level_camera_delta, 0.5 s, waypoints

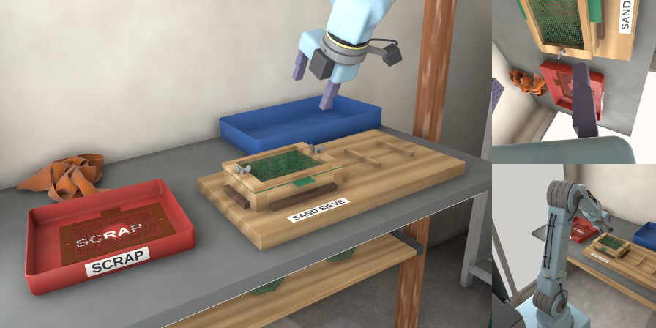R 117 194 687, -22 89 39, 45 45 -78, 72. Camera 1230, -3 40 92, 100 7 0

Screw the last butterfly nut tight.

done
